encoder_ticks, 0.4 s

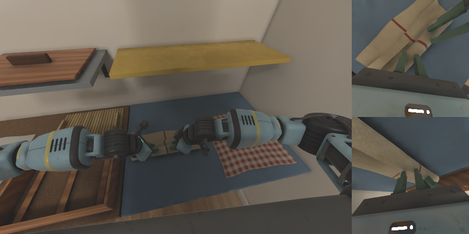R joints 94 35 -94 112 -121 50 19, 464 -26 49, 24 49 -84, -90 43 -1, 21. L joints 93 41 -95 118 -130 52 33, 460 63 48, 33 -44 -83, -80 -60 0, 21. Torso joints 439. Base. Head -6 47. Camera 175 -8 550, 68 -7 -73, -10 -100 0
3117,2448,973,3318,672,2614,2260,21,3106,2511,966,3388,567,2643,2429,21,439,0,0,2048,1983,2582

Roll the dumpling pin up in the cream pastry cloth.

3123,2438,977,3289,699,2611,2233,21,3143,2486,963,3283,661,2600,2337,21,438,0,0,2048,1983,2582
